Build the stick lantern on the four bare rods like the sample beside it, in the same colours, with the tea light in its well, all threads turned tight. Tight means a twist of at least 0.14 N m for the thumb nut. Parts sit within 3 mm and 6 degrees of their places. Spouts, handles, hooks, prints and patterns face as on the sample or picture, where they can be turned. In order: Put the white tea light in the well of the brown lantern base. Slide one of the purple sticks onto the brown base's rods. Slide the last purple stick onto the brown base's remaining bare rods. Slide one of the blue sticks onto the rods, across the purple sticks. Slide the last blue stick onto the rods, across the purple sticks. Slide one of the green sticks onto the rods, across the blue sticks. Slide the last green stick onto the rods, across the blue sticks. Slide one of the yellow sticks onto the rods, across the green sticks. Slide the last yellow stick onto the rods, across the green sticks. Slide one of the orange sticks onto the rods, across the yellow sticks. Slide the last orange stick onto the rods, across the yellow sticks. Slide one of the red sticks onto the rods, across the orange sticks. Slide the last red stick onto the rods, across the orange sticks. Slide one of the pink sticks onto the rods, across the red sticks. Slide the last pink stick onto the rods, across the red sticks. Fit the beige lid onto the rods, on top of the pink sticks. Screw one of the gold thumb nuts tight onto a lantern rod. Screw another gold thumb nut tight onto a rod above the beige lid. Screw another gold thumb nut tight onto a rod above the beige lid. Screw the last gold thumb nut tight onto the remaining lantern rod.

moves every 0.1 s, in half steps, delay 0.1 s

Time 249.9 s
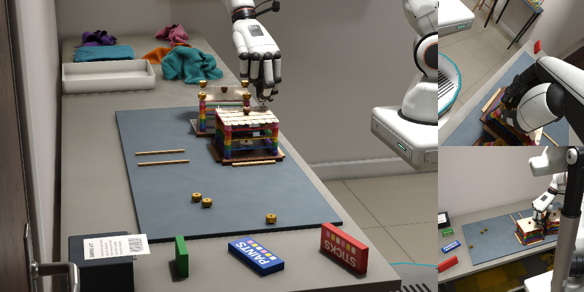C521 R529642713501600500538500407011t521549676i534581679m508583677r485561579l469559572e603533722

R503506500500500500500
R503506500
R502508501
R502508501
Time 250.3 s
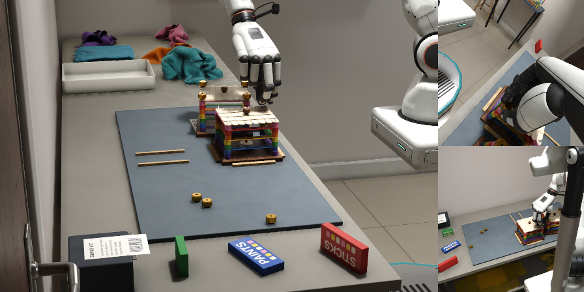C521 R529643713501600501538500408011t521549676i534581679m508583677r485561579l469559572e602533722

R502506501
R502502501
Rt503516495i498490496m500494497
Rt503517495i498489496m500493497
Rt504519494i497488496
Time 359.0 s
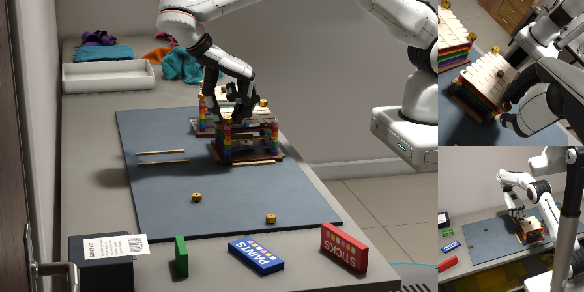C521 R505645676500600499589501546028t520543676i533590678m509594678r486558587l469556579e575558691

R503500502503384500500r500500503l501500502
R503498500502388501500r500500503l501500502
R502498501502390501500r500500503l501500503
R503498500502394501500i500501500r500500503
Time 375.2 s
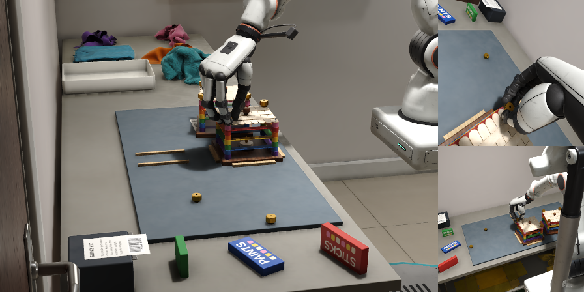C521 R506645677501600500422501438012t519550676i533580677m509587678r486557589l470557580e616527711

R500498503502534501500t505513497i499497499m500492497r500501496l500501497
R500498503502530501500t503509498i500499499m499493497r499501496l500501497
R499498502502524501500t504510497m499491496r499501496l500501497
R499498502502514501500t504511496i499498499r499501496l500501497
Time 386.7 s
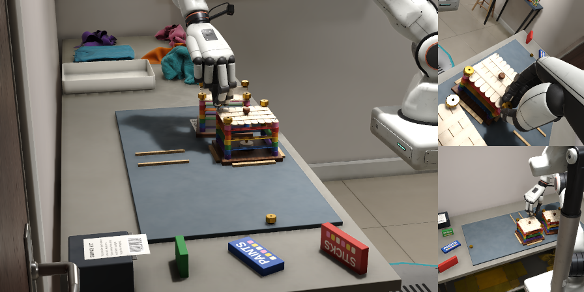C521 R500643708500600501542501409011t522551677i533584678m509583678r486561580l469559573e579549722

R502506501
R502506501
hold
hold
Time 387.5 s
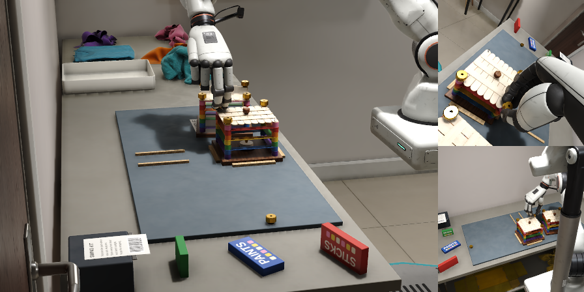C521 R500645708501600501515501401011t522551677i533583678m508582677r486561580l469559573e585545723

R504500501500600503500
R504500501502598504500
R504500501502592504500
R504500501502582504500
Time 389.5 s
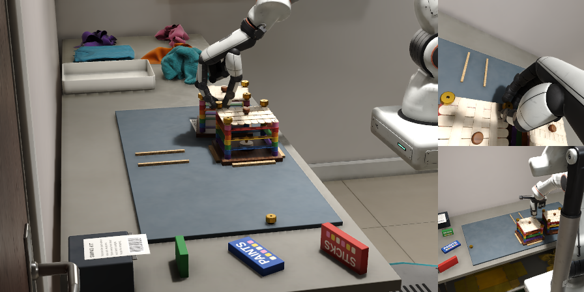C521 R500644707500600499403501523011t522551677i534583678m509583677r486561580l469559573e622526712

R502502501502566501500
R502500501503582500500
R500502500501592498500
R500502500501598498500
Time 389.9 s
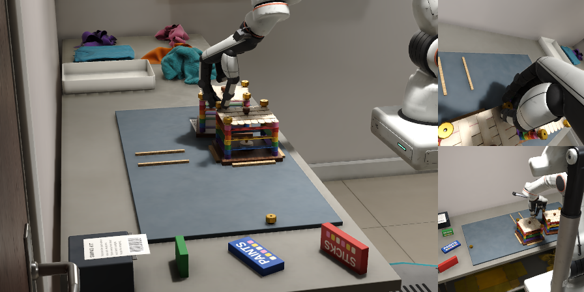C521 R500644707499600499424500565011t522551677i534584678m509583677r486561580l469559573e617527708

R500500500501600498500
R500502500501602496500
R500502500500606497500
R500502500500608497500
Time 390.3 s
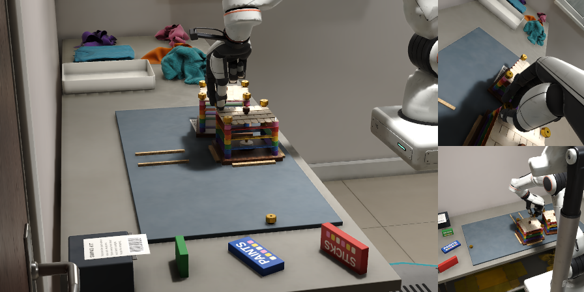C521 R500644707498600500488500599011t521550677i534583678m509583677r486561580l469559573e599535701

R502502501498608496500
R502502501497610498500
R502502501497614498500
R500502503497612498500
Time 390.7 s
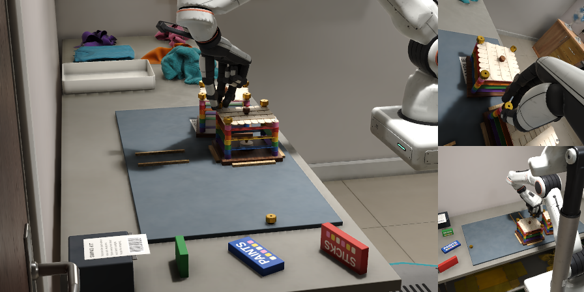C521 R499645707498600501564500577011t521550677i534583677m509583677r486561580l469559573e580550700

R500502503496610499500
R500502503494610501500
R502500501494602501500
R503500502496590499500
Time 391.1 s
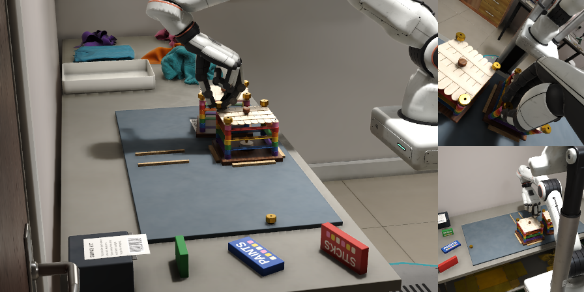C521 R499645707499600503600501504011t521550677i534583677m509583677r486561580l469559573e569562708

R503500502494580501500
R502500501496574502500
R502500501496550502500
R502500501496520502500
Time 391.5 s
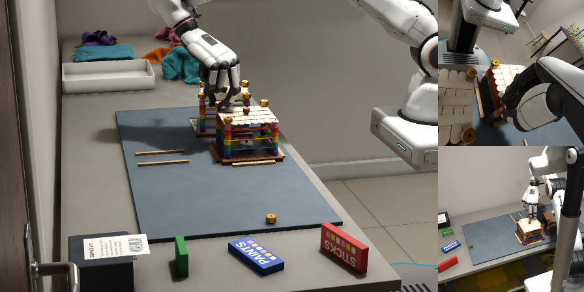C521 R499645708501600503584501445011t521550677i533583677m509583677r486561580l469559573e570560717

hold
R501500498496500502500
hold
Rt500514495i499495498m500491496
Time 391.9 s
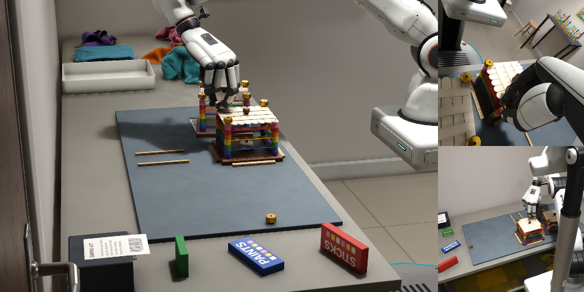C521 R499645708500600502578501438011t521550677i534583677m509583677r486561580l469559573e571558718

R503500500499496502500t500506498i500498499m500496498
R504500501499492502500t500499500i500501500m500501500
R504500501497490500500t500499500
R503500500498490499500t500499500i500502500m500502500
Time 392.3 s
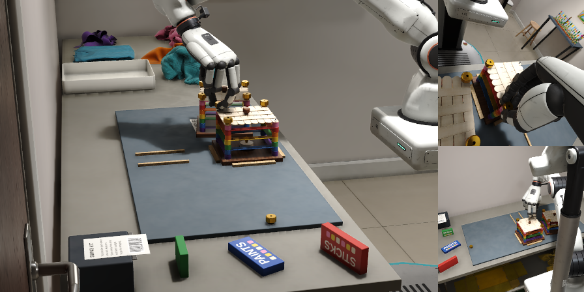C521 R500645708500600501580501440013t520549677i534583677m509583677r486561580l469559573e571558718

R503500500500488500500t500499500i500503500m500502500
R501500498500482500500t501496500i500505500m500505500r500500501l500500501
R500498500500460500500t501494499m500506500r500500504l500500504
R500498500500436500500i500503501r500499506l500499505
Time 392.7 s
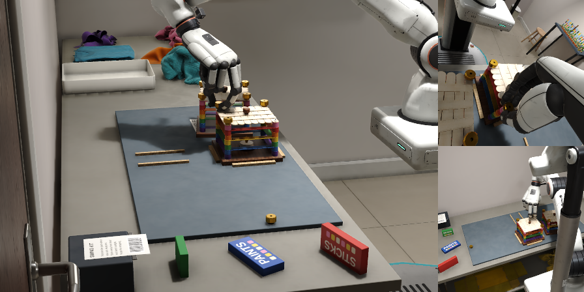C521 R500645708500600501585501448019t520546677i534587677m509586677r486561580l469559573e570559717

R501500498500420500500t500498500m500501501r500497510l501497508
R502500497500410500500t500501500
R502498497503400500500r500500504l501499503
R501498498503390500500r500500503l501500502
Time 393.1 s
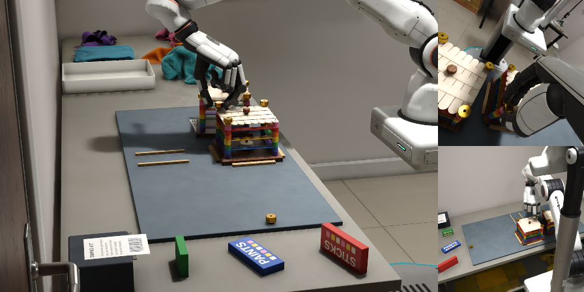C521 R500645708499600499600501502026t521542677i534590678m508589678r486558590l469556581e569561709

R502498497503384500500l501500502
R501496498503384500500
R502494497503386500500r500499502l500499502
R503496500502390501500
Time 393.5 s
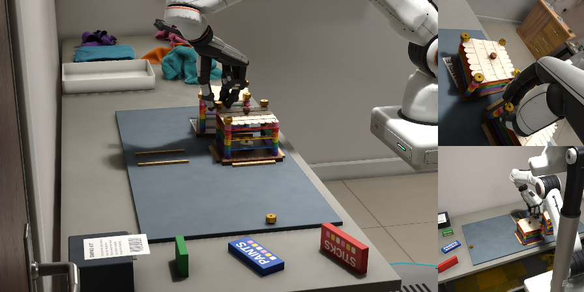C521 R499645707500600499565501576025t521543676i534590678m509590678r486558593l470556583e579550700

R504496498502392501500
R504496498500394503500
R504498498500398503500
R506498499499400502500
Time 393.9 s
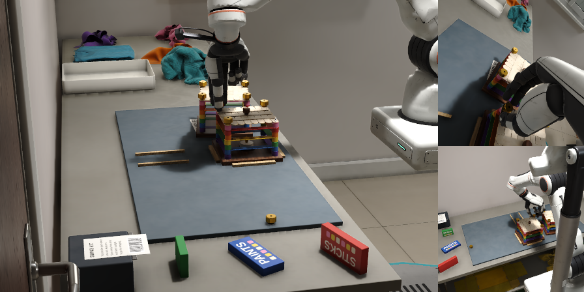C521 R499645707500600500490500600025t521543676i534590678m509590678r486557594l469555585e598536701

R504498501499402502500
R504498501499400502500
R506498499498410503500t500499501
R504498501498426503500
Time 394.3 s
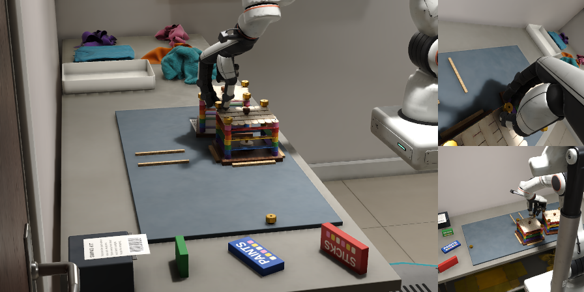C521 R499645707502600500425501566025t521544676i534590678m509590678r486557594l469555585e614528708

R503498502498440503500
R503498502498452503500
R503498502499462502500t499499500
R502498504499468502500
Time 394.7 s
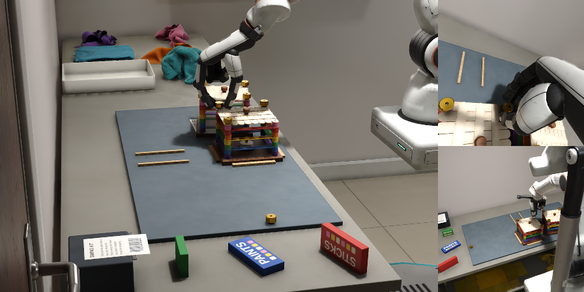C521 R500645706501600500403501524025t522544677i534590678m509590678r486557594l469555585e621526712

R500498503499472502500
R500498503497476500500
R502498501497476500500
R502496501499476502500
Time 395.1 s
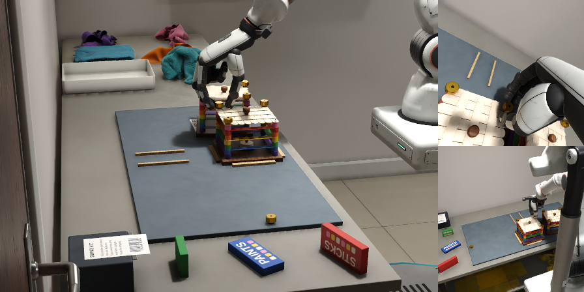C521 R500645707501600501400501502026t521543677i534590678m509590678r486557594l469555585e621526713

R502496501499476502500
R500498503497474500500
R500500503498472499500
R500498500500466500500
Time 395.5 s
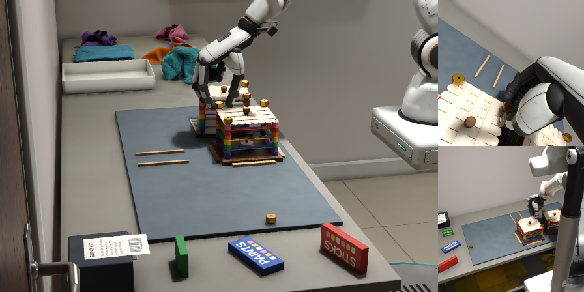C521 R500645707501600500401501484026t521543677i534590678m509590678r486557594l469555585e620526714

R503498500499460502500
R502498501499454502500
R500498503498448499500
R500500503498436499500
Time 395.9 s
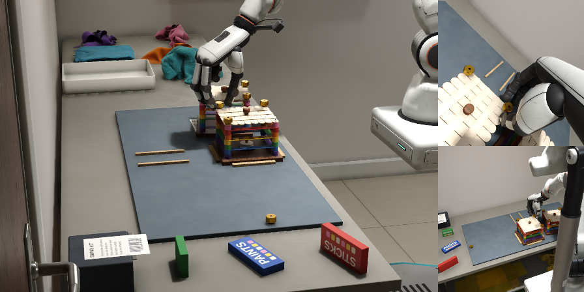C521 R500644707500600501410500456026t521543677i534590678m509590678r486557594l469555585e616527716

R500500503498424499500
R500500503498412499500
R502500504500404497500
R502502504500400497500
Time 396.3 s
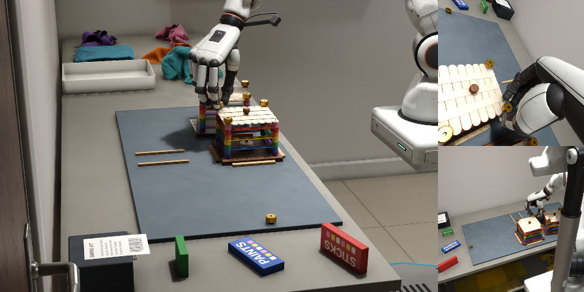C521 R500644707499600501447500415026t521543677i534590678m509590678r486557594l469555585e604532721

R502502504500398497500
R502502504501398496500
R502500501501404496500
R502500501501438496500
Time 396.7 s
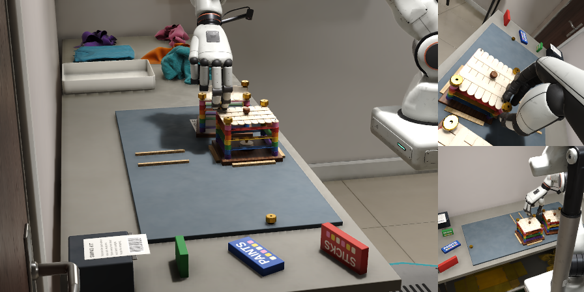C521 R500644707498600500520501402026t521543677i534590678m509590678r486557594l469555585e585544723

R502500501504476495500
R503500502
hold
hold
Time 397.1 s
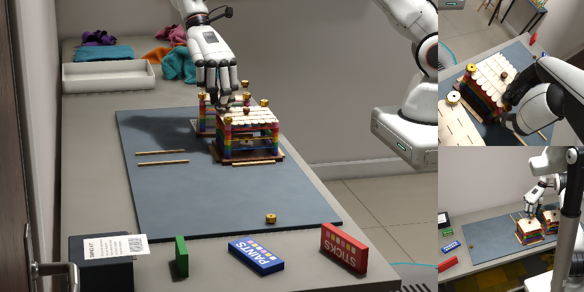C521 R500645707499600501546501411026t521543677i534590678m509590678r486557594l469555585e579550722

R502498501500500500500
Rt500506500i500495500m500495500
R502498501500504500500m500494500
R502500501500508500500t500506500i500494500m500494500
R503498500500508500500t500506500i500494500m500494500
